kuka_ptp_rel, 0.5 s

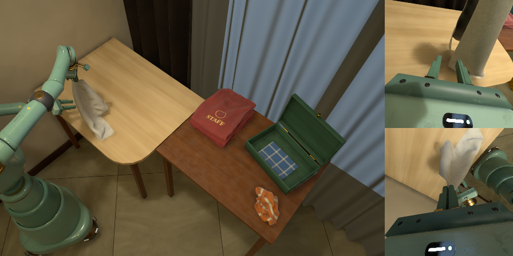R joints 86 -14 -85 27 117 -96 113, 570 63 370, 4 17 -98, -69 -71 -15, 2. L joints 11 20 -39 88 -4 -33 49, 510 120 158, 83 -26 -50, -30 -95 0, 35. Torso joints 513. Base. Camera 131 -1100 1615, 42 34 -84, 65 -76 2

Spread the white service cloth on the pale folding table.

R: PTP_REL {A1 0.01, A2 0.25, A3 -0.05, A4 0.56, A5 -0.01, A6 0.00, A7 0.31}
R: GRIP(0.0)
L: PTP_REL {A1 5.77, A2 -1.48, A3 -1.77, A4 -8.22, A5 1.97, A6 3.45, A7 -1.83}
